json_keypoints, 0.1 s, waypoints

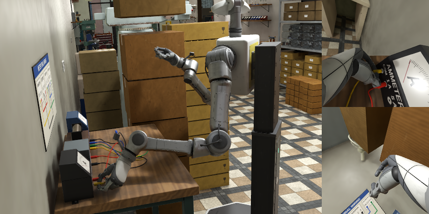R 500 21 460, 39 90 22, 78 -44 45, 12, tips 16 31 122, 18 71 124, 7 47 80, -11 43 71. L 394 791 34, 80 25 -54, 52 -75 42, 0, tips 18 -40 121, 19 -63 123, 7 -48 68, -11 -46 61. Base. Camera -372 1701 656, 44 -86 -27, -89 -44 -6
{"right": {"points": [453.3, -86.2, 433.9, 487.6, 28.3, 452.6, 512.0, 14.4, 466.8], "thumb": [16.4, 31.0, 122.4], "index": [18.1, 70.8, 123.6], "middle": [6.7, 46.8, 80.0], "ring": [-10.6, 43.4, 71.5]}, "left": {"points": [298.1, 760.9, 99.4, 399.5, 783.4, 38.5, 389.2, 798.3, 30.1], "thumb": [18.1, -40.3, 120.8], "index": [19.2, -63.0, 123.3], "middle": [7.3, -48.1, 68.4], "ring": [-10.7, -46.0, 60.6]}, "base": [0.0, 0.0, 0.000]}

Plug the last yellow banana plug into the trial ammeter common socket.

{"right": {"points": [453.5, -86.1, 433.5, 487.4, 28.6, 452.3, 512.6, 14.1, 466.9], "thumb": [16.7, 30.6, 122.3], "index": [18.1, 70.5, 123.5], "middle": [6.7, 47.1, 79.5], "ring": [-10.6, 43.5, 72.0]}, "left": {"points": [305.4, 766.5, 99.5, 406.8, 788.4, 38.3, 396.0, 804.0, 29.6], "thumb": [19.9, -60.5, 112.5], "index": [22.7, -43.2, 111.4], "middle": [7.4, -48.1, 68.5], "ring": [-10.7, -47.0, 60.6]}, "base": [-0.1, -0.1, -0.001]}
